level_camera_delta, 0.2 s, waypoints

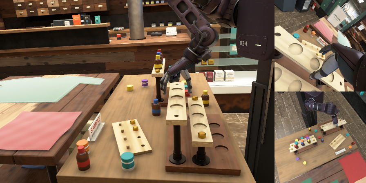R 118 274 736, 1 100 1, -98 0 17, 73, tips 13 -4 104, 20 82 105, 6 82 105, -8 34 54, -18 34 48. Base. Camera 477, -2 34 94, 100 7 0

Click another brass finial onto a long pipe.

R500500500500500500501t500499500i500500500m500500500r500500502l501499503
